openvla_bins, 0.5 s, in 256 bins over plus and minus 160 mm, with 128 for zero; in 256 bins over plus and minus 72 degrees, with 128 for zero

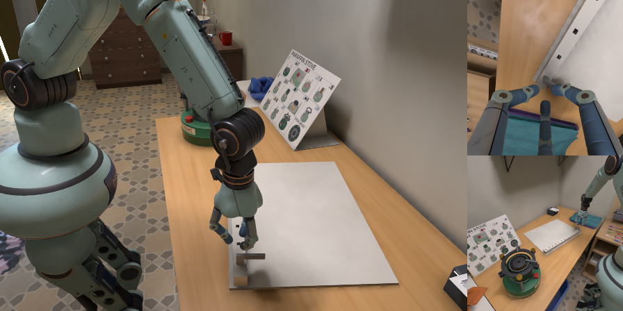R 11 175 703, 1 85 53, 100 -3 2, 23, tips 0 -20 146, 17 10 147, -17 10 146. Base. Camera 644, -1 -85 -53

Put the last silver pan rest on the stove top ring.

128 143 137 128 129 129 42 128 128 128 128 128 128 128 128 128 128 128 128
